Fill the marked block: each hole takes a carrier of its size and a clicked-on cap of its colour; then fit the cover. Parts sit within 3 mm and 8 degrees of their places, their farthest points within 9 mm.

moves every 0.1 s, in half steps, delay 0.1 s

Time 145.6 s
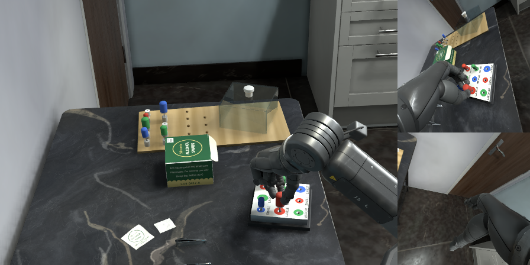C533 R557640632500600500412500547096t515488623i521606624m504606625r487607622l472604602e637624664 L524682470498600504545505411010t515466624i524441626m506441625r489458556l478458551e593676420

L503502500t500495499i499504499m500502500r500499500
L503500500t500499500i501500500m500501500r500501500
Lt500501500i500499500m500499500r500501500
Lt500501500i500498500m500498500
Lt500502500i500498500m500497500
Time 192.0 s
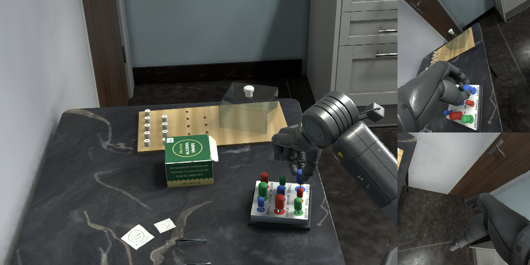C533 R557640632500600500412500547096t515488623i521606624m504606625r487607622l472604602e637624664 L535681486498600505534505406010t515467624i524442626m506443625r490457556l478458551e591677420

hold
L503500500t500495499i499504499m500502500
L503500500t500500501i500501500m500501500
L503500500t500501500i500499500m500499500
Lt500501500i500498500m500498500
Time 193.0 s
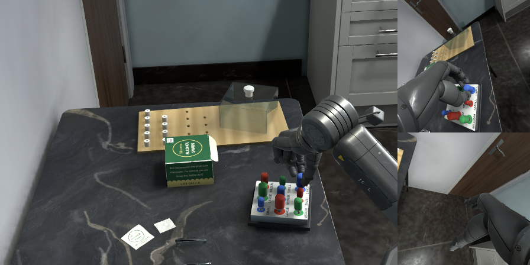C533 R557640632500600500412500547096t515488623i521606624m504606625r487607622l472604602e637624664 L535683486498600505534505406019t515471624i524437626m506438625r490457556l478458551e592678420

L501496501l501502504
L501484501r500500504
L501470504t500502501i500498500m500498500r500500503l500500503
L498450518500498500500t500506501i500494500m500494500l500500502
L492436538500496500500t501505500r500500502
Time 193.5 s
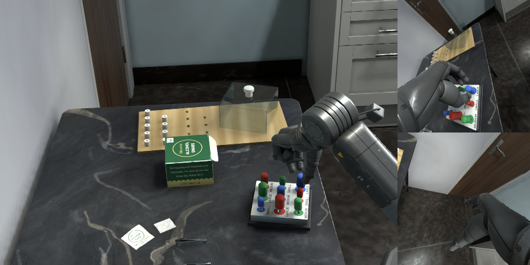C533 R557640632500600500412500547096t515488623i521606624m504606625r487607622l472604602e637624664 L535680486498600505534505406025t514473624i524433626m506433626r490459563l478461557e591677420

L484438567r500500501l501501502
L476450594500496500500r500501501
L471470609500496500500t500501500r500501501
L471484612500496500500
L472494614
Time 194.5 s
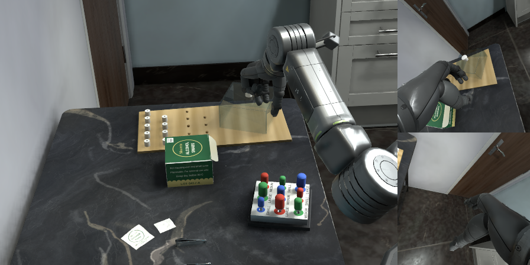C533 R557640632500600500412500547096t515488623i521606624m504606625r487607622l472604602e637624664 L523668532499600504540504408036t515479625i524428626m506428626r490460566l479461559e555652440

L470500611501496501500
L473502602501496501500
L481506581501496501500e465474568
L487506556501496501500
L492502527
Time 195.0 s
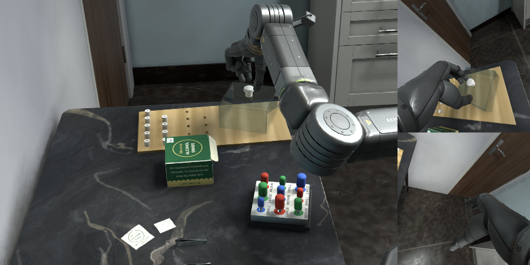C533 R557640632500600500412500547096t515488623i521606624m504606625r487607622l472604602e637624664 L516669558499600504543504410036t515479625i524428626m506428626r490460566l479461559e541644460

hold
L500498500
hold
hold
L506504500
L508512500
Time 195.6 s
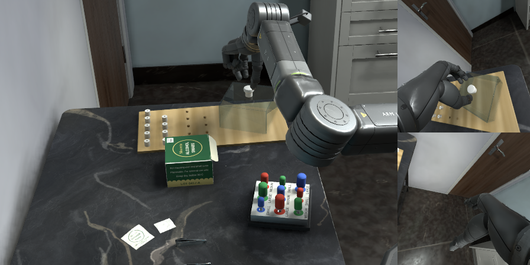C533 R557640632500600500412500547096t515488623i521606624m504606625r487607622l472604602e637624664 L514669562498600505544505410036t515479625i524428626m506428626r490460566l479461559e540643463

L506520500
L503522500t500496500i500504500m500503500
L503518500t500494500i500507500m500506500
L503510500
Lt500495500i500507500m500506500
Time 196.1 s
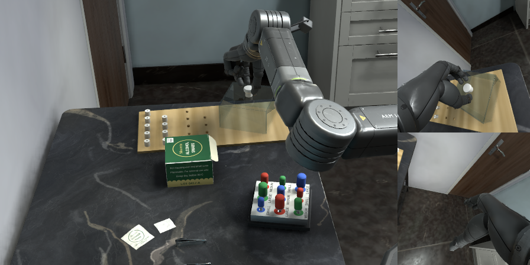C533 R557640632500600500412500547096t515488623i521606624m504606625r487607622l472604602e637624664 L515674562498600505544505410030t515476625i524431626m506431626r490460566l479461559e540644462

Lt500495500i500507500m500506500
Lt500495500i500507500m500506500
Lt500495500i500507500m500506500
Lt500496499i499504499m500502499
Lt501488496i498506497m500505497r500500498l500499498
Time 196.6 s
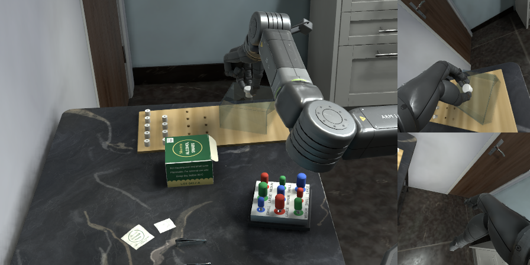C533 R558640632500600500412500547096t515488623i521606624m504606625r487607622l472604602e637624664 L515674562498600505544505410018t515471625i524439627m506438626r490460566l479461559e540645462

Lt502480493i498509496m499507496r500500497l501500497
Lt502478493i498510496m499509496l501500497
Lt502479493i498511496r500500497l501499497
Lm500509496r500500497l501499497
L503490500
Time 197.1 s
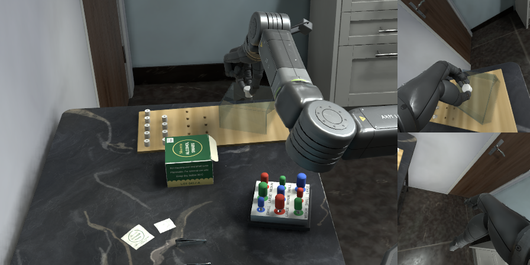C533 R557640632500600500412500547096t515488623i521606624m504606625r487607622l472604602e637624664 L515674562498600505544505410015t515469624i524440626m506439625r490460563l479461556e540645462

L501482499r500500497l500500498
L503476500
L503476500r500499497l500500498
L503482500
hold
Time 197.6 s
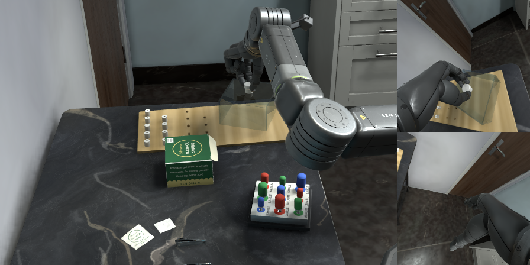C533 R557640632500600500412500547096t515488623i521606624m504606625r487607622l472604602e637624664 L515671562498600505544505410015t515469624i524440626m506439625r490460559l479460553e540644463

Lr500499499l500499499
hold
hold
L502480496500498500500r499499499l500499499
L502462487499496499500
L507446461497496500500
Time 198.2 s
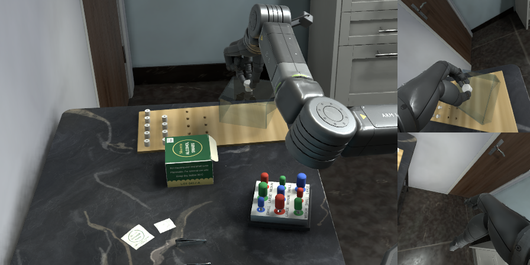C533 R557640632500600500412500547096t515488623i521606624m504606625r487607622l472604602e637624664 L515670562498600504544505410015t515469624i524440626m506439625r490458557l478459551e540643463

L511444430496496498500
L511450404496494498500e536500442
L512462390497494497500
L512474387497494497500
L513480386494494497500
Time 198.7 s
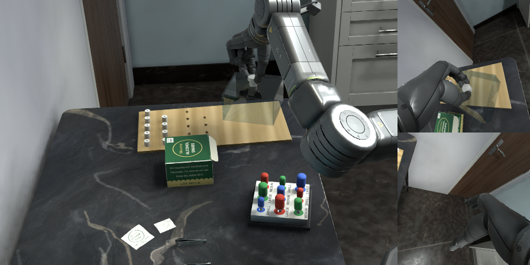C533 R558640632500600500412500547096t515488623i521606624m504606625r487607622l472604602e637624664 L517658544499600502548502412015t515469624i524440626m506439625r490458556l478458551e547643452

L513486386
L515492384494496497500
L514496383494494497500
L514496383494494497500
L514496383496494498500
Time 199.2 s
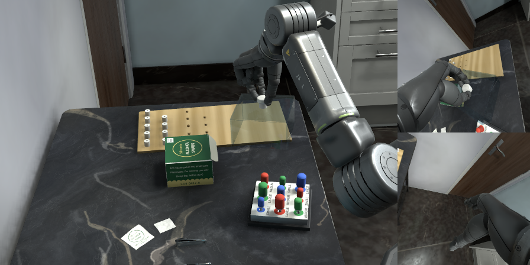C533 R557640632500600500412500547096t515488623i521606624m504606625r487607622l472604602e637624664 L520656515501600499552498415015t515469624i524440626m506439625r490458556l478458551e558652437

L512498387497494497500
L512506390497494497500
L512518396494494497500
L509534428494494497500
L505542468496496498500
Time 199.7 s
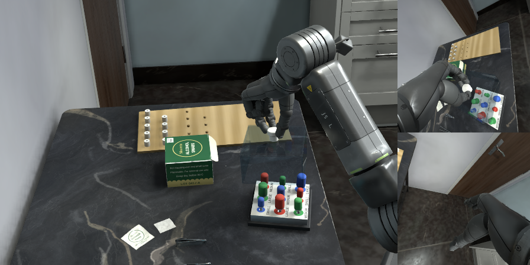C533 R557640632500600500412500547096t515488623i521606624m504606625r487607622l472604602e637624664 L522658486503600497556495418015t515469624i524440626m506439625r490458556l478458551e571662427

L503540492496498498500
L503530500
L504516502
hold
hold
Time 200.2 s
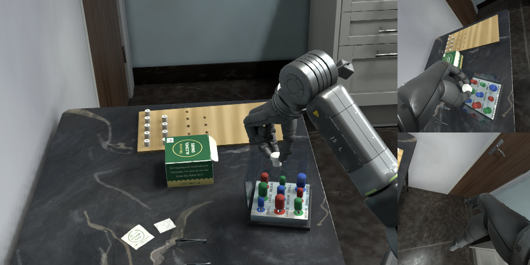C533 R557640632500600500412500547096t515488623i521606624m504606625r487607622l472604602e637624664 L523667482505600494558493419015t515469624i524440626m506439625r490458556l478458551e576667425

L501496501
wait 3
L504500502501500501500
L504504502501502504500
L506506500
L503506500
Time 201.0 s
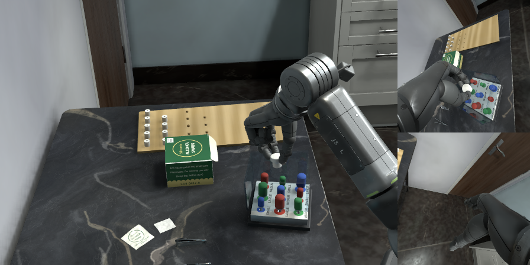C533 R557640632500600500412500547096t515488623i521606624m504606625r487607622l472604602e637624664 L523667482504600495558494419015t515469624i524440626m506439625r490458556l478458551e577667424

L504504499
L504502496501500501500
L507502493
L507502493501500501500
L509504495504500502500
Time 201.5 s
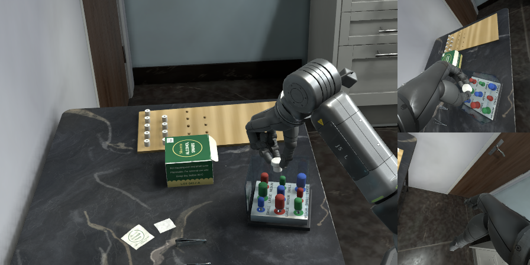C533 R557640632500600500412500547096t515488623i521606624m504606625r487607622l472604602e637624664 L524669481502600496557495418015t515469624i524440626m506439625r490458556l478458551e579669423

L507504496506500503500
L506506495507500504500
L506504495507500504500
L506506495507500504500
L506506497505500506500
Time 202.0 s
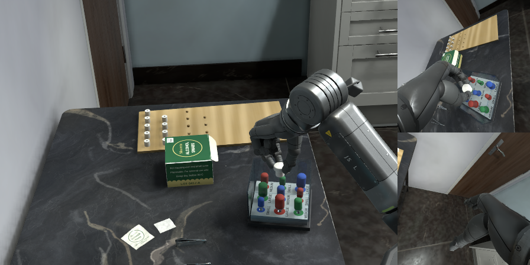C533 R557640632500600500412500547096t515488623i521606624m504606625r487607622l472604602e637624664 L525671480500600500557500418015t515469624i524440626m506439625r490458556l478458551e584672422

L504506499504500504500
L503506500503500503500t502485495i498509497m500507497r500499500
Lt501495499i499503499m500502499r500499500
L503500500t500501500i500499500m500499500r500501500
L503498500t500501500r500501500
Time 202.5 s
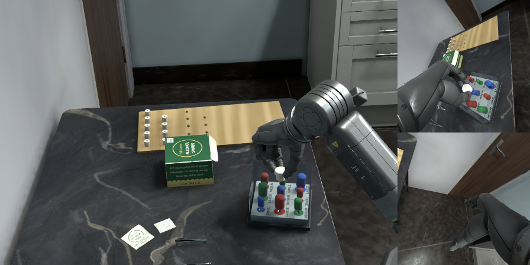C533 R557640632500600500412500547096t515488623i521606624m504606625r487607622l472604602e637624664 L525674479497600504557505418016t515470624i524440626m506439625r490457556l478458551e587674421

Lt500501500i500498500m500498500
Lt500502500i500498500m500498500
Lt500505500i500493500m500494500r500500501l500501501
Lt500509500i500489500m500490500r500502503l500501503
Lt500506500i500491500m500492500r500501506l501502506
Lt500503500i500496500m500496500
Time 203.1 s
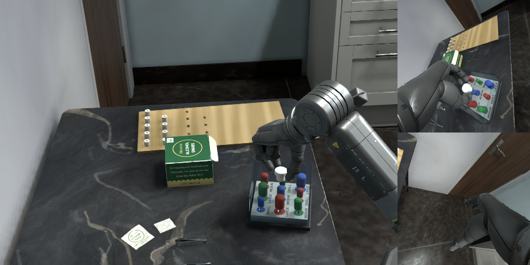C533 R557640632500600500412500547096t515488623i521606624m504606625r487607622l472604602e637624664 L525674479497600503557504418033t515478625i524430626m506430625r490459558l478459552e587674421

Lr500500503l500501502
Lr500500502l500500502
Lr500500502
Lt500499500r500500502
L503494500r500500502l501500502
L503484500r500500502
L501468501t500502500i500498500m500498500
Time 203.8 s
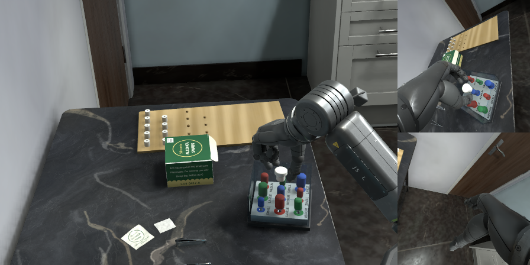C533 R557640632500600500412500547096t515488623i521606624m504606625r487607622l472604602e637624664 L525673479497600503557505418036t515479625i524428626m506428625r490460565l479461558e587674421

L500444500t500507500i500493500m500493500l500500501
L497422497t500513500i500488500m500488500
L489404491t500512500i500488500m500488500
L482398487
L476418484m500497500
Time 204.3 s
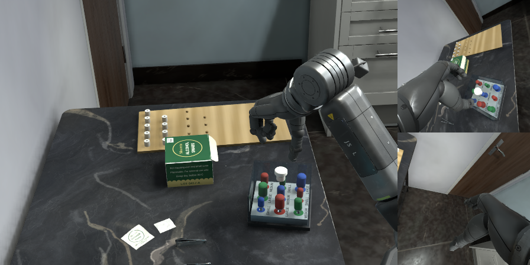C533 R557640632500600500412500547096t515488623i521606624m504606625r487607622l472604602e637624664 L523657478497600504557505418061t515491625i524415626m506415625r490459566l479461560e579668423

L475448482
L483476485
hold
hold
hold
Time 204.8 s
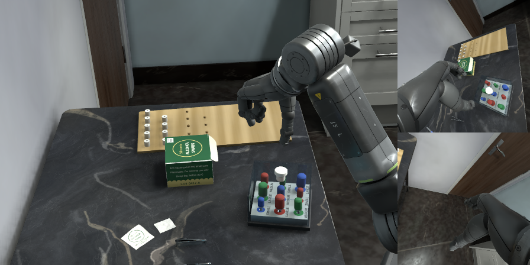C533 R557640632500600500412500547096t515488623i521606624m504606625r487607622l472604602e637624664 L519648475497600504557505418064t515493625i524413626m506414625r490459566l479461560e571662427

hold
hold
hold
hold
hold
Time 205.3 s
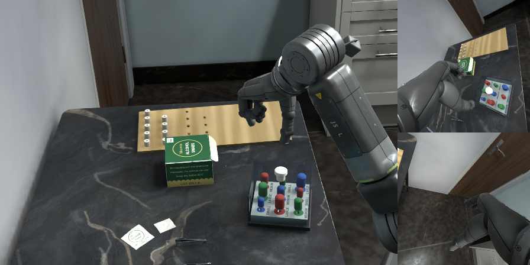C533 R557640632500600500412500547096t515488623i521606624m504606625r487607622l472604602e637624664 L519648475497600504557505418064t515493625i524413626m506414625r490459566l479461560e571662427

hold
hold
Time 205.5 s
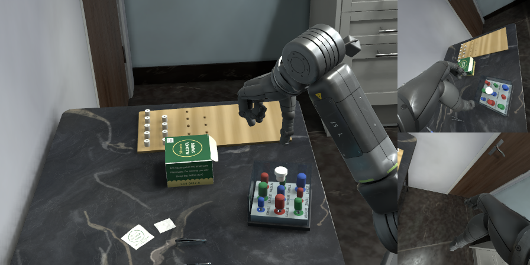C533 R557640632500600500412500547096t515488623i521606624m504606625r487607622l472604602e637624664 L519648475497600504557505418064t515493625i524413626m506414625r490459566l479461560e571662427

hold
hold
hold
L501496501
done
